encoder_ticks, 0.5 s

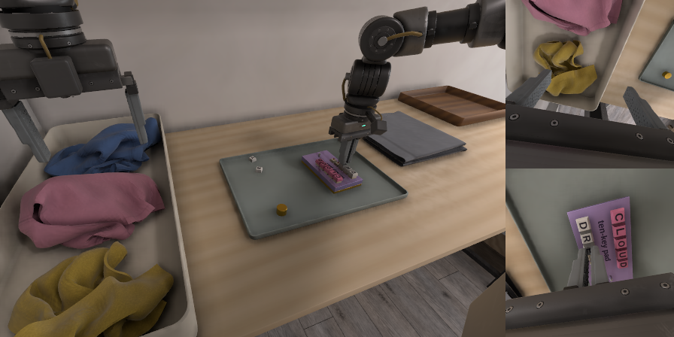R joints 96 77 -109 105 -77 -2 140, 397 -540 60, 0 1 -100, 38 92 1, 6. L joints 120 -11 -116 70 -70 38 150, 550 -35 252, 0 0 -100, -36 -93 0, 110. Torso joints 691. Camera 192 21 423, 56 -58 -59, -71 -70 1
3145,2926,807,3244,1172,2028,3643,6,3410,1920,723,2840,1254,2485,3750,110,691

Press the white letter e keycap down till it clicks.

3115,2918,799,3228,1207,2019,3632,8,3408,1915,719,2830,1254,2490,3745,110,691
